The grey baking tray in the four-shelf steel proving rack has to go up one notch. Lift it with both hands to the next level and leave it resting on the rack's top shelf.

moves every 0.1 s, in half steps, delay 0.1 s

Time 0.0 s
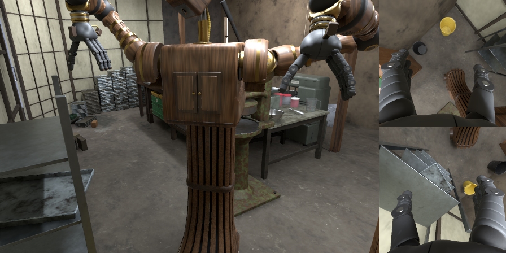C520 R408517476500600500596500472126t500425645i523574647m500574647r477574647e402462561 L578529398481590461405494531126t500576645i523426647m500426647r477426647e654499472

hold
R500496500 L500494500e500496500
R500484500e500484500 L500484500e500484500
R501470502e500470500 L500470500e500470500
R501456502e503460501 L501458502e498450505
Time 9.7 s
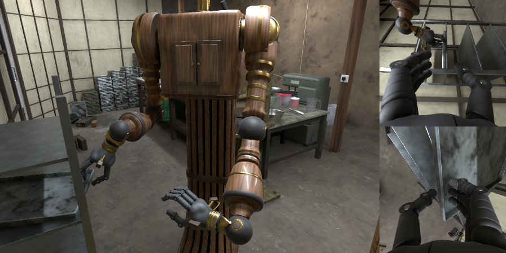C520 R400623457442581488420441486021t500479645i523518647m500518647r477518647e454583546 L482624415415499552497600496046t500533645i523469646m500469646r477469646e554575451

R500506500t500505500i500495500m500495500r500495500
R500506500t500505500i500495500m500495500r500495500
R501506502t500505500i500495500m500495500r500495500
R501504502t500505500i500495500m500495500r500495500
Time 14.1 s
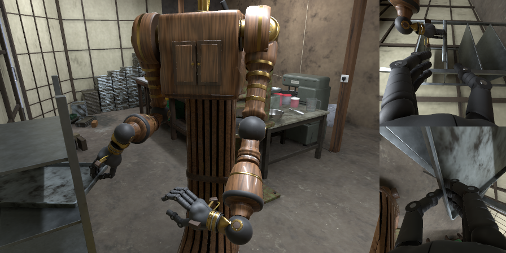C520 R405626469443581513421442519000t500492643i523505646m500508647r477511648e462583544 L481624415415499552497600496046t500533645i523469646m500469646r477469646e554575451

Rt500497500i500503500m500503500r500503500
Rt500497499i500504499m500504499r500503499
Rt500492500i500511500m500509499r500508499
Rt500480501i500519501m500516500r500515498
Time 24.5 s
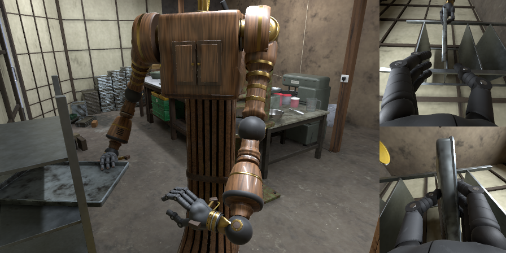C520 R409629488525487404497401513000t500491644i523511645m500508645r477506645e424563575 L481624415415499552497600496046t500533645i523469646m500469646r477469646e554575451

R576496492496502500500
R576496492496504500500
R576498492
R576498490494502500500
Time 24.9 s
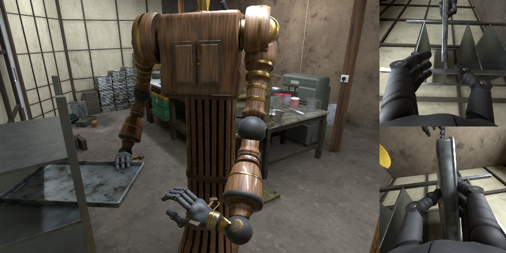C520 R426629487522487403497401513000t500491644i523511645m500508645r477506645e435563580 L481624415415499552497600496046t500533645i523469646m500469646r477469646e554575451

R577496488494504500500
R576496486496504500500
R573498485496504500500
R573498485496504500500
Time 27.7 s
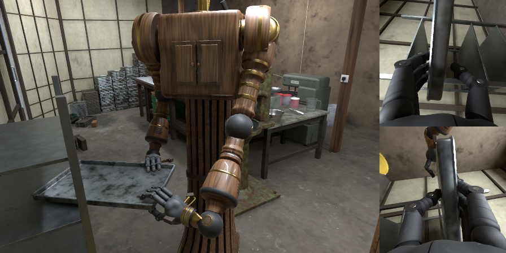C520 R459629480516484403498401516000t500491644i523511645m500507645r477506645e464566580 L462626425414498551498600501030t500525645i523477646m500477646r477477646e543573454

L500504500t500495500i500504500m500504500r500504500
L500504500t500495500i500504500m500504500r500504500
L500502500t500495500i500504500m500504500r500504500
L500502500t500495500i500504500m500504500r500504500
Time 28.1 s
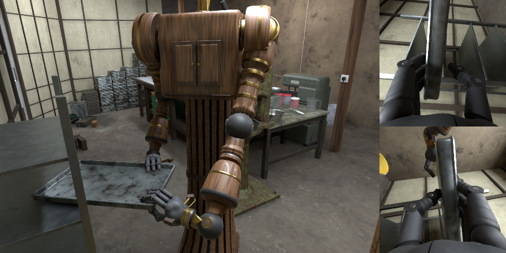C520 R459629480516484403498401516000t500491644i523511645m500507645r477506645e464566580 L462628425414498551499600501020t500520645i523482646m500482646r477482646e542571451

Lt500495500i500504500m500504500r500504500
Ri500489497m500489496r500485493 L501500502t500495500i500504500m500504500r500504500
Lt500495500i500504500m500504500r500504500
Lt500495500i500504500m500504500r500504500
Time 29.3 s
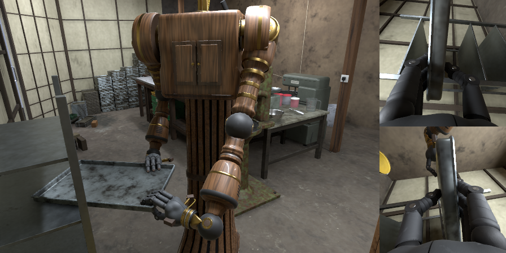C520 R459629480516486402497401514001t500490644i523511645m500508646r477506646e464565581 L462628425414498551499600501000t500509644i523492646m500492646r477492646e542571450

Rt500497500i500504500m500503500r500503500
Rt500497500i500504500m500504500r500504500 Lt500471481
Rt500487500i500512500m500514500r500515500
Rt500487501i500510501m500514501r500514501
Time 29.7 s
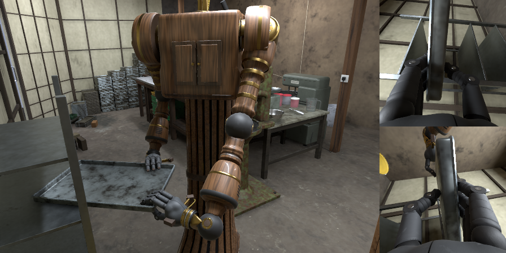C520 R459629480516484403497401515011t500485644i523517646m500514646r477512646e464566580 L462628425414498551499600501000t500508644i523493646m500493646r477493646e542571450

Ri500506501m500510501r500512501
Rt500495501i500502501
Rt500498500
hold
R500498500r500501500
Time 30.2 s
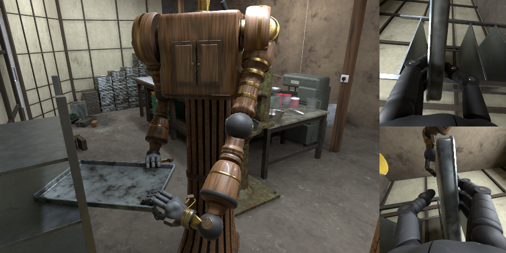C520 R459629480516484403497401516031t500475645i523524647m500524647r477523646e464566580 L462628425414498551499600501000t500508644i523493646m500493646r477493646e542571450

R492498501500498500500 L502498499
R480496503498496501500
R460496509496492500500 L504498500
R444494511493490498500 L506500500
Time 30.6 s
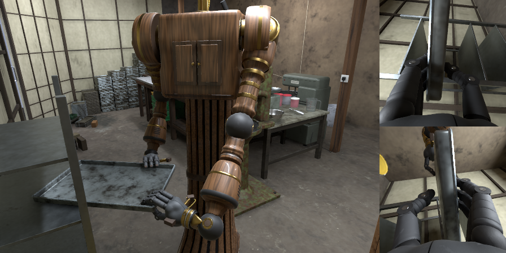C520 R456628480518483403497401517031t500475645i523524647m500524647r477524647e462566581 L462628425414498551499600501000t500508644i523493646m500493646r477493646e542571450

R430496512493488498500 L506500500500498500500
R420498514490486497500 L506498498
R417500517490486497500
R418500514490486497500 L504500500
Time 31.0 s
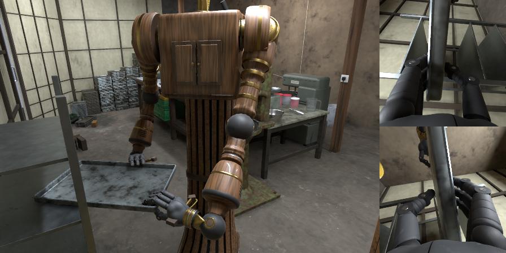C520 R439628484528477407493403522031t500475645i523524647m500524647r477524647e447568578 L464628424414498550499600501000t500508644i523493646m500493646r477492646e543572452

R421498513492486497500
R428498513493486498500
R446500510493490498500
R466500507
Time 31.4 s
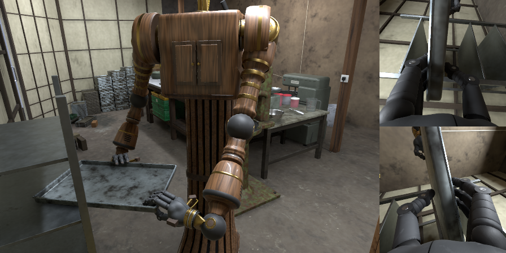C520 R422627487538470412489405527031t500475645i523524647m500524647r477524647e430570568 L464629425414498550499600501000t500508644i523493646m500493646r477492646e544572452

R486498503499498498500
R496498501
hold
hold
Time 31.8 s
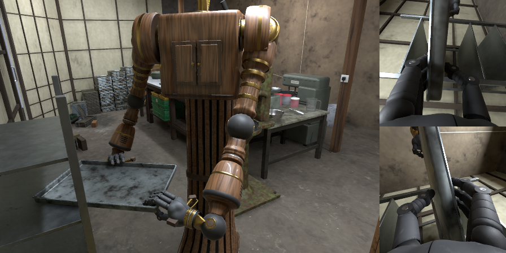C520 R419627487538470413488405527031t500475645i523524647m500524647r477524647e429570567 L464628425414498551498600501000t500508644i523493646m500493646r477492646e544572452

R502504499t500504500i500495500m500496500r500496500
R501506497t500505500m500495500r500495500
R501506497501498502500i500495500m500495500
R501506497t500505500i500494500m500495500r500495500
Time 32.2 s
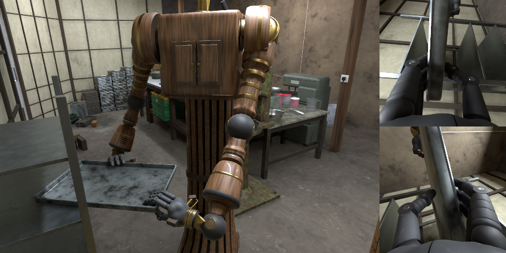C520 R419628487538470413488405528025t500478645i523520647m500520647r477521647e429571566 L464629424414498550499600501000t500508644i523493646m500493646r477492646e544572452

R501504497t500505500i500495500m500495500r500495500
Rt500505500i500494500m500495500r500495500
R500500500t500505500i500494500m500495500r500501500 Li500513494r500516492
Rt500505500i500494500m500495500
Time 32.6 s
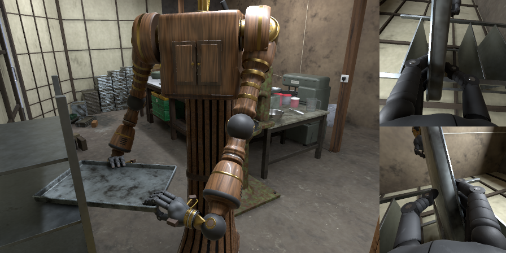C520 R420629486539470413488405527015t500483645i523515647m500515647r477516647e429572565 L464628425414498550498600501000t500508644i523493646m500493646r477492646e544572452

Rt500499500i500499500m500495500
Rt500499500m500495500
Rt500507498i500495498m500497499r500497499
Rt500520492i500488496m500492497r500490497
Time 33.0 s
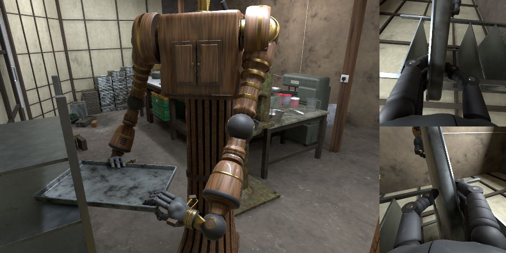C520 R420629486539470413488404527011t500482645i523513647m500511647r477519647e429572565 L464628425414498550498600501000t500508644i523493645m500493646r477492646e544572452

Rt500530483i500483492m500487493r500484494 L503498501
R506498500t500532481i500482492m500485493r500485494 L509498501
R517496500t500532481r500490497 L520498501
R536494499496498500500m500491497r500496500 L539496500t500472482r500518491
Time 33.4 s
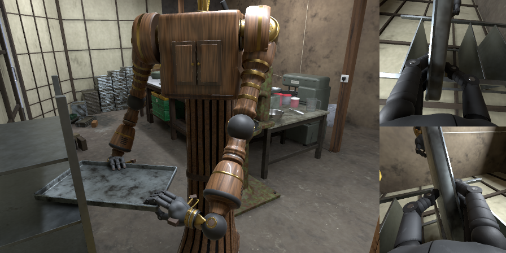C520 R420629486539472412489404526001t500486644i523508645m500505643r477508642e429571565 L465628425414498550498600501000t500508644i523493645m500492646r477492646e544573453

R553490499495496498500 L558494501500498500500
R567488496495496498500i500486495 L574494502500496500500
R576488497493496498500 L582494503502496499500
R578490496493494498500 L586494501502496499500
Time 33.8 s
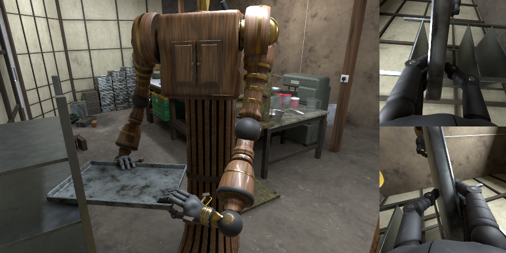C520 R433629485540473413488404525001t500486644i523509645m500505644r477508644e435570570 L478627425413499549499600500000t500508644i523493646m500492646r477492646e552579462

R577488494 L586494501
R577488494493496498500 L586496501501496502500
R577490494493494498500 L586496501501496502500
R577490494 L586496501500496500500
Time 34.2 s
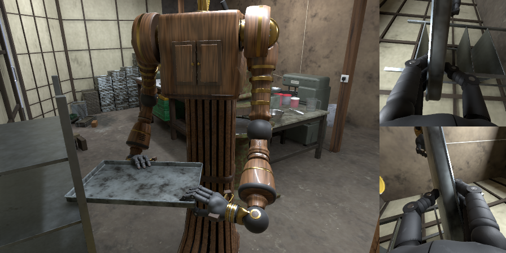C520 R450627484543473414487404524001t500486644i523509645m500505644r477508644e445570574 L497626425411499546499600500000t500508644i523493646m500492646r477492646e566583469

R575490495493494498500 L584494502500496500500
R575486495 L585492504
R571478494493496498500 L580484502501496502500
R554456495493496498500 L561462498
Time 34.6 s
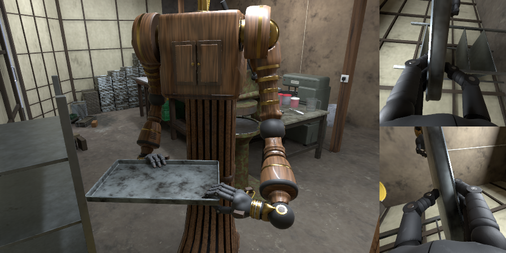C520 R468625483545473415486404524001t500486644i523509645m500505644r477508644e459569577 L518623425410499543499600500000t500508644i523493646m500492646r477492646e583583475

R533432496493496498500t500531481m500493498 L539438500500498500500
R516418498 L519422499
R504414499 L506416500
R499414498 L501416497
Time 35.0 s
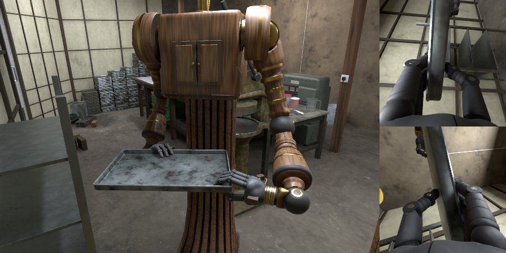C520 R473609482547473416486404523002t500486644i523509645m500506644r477508644e462561586 L523607425410499543499600500000t500508644i523493646m500492646r477492645e592582481

R501412497 L502416495
R503412497 L503416497
R503412497493498498500 L503416497
R502412499 L503416497
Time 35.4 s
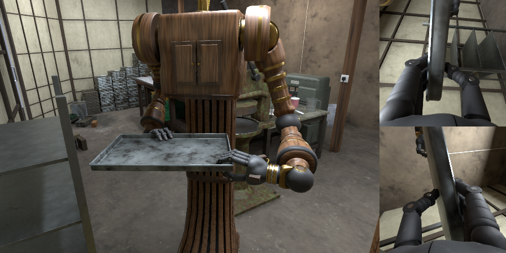C520 R473592482547473416486404523002t500486644i523509646m500506645r477508644e461554593 L524591425410499543499600500000t500508644i523493646m500492646r477492645e598581482

R501414497 L501416497503498501500
R501422497t500532480i500484493r500497499 L501424497
R502432499 L503436497
R502450499 L502454495
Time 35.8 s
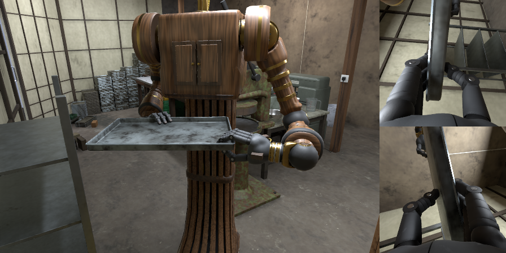C520 R474575481548473416486404523002t500486644i523509646m500506645r477508644e457545600 L524574424409499542499600500000t500508644i523493646m500492646r477492645e605578481

R502470499 L500472496
R500484500 L501486497
hold
hold
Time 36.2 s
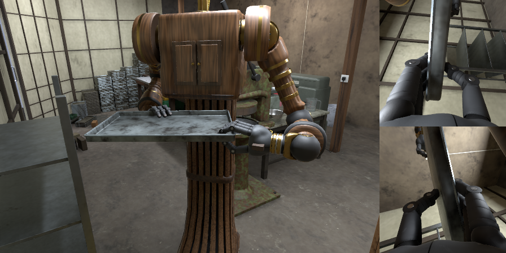C520 R474569481547473416486404523002t500486644i523509645m500506645r477509643e455541602 L524569424409498542499600501000t500508644i523493646m500492646r477492645e608576479

hold
R492498501 L493500498
R482498498 L481500496
R466498496 L466500494
R449498496m500492497r500498500 L450500493
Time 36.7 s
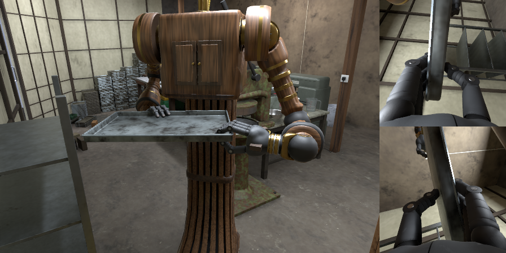C520 R471570480547473416486404523002t500486644i523509645m500506645r477509643e452541602 L521569424409498542498600501000t500508644i523493646m500492646r477492645e605578479

R437496498 L437500496
R430496501 L432500500
R426498503494498496500 L433498504500498500500
R426498503492496497500 L436500507500496500500
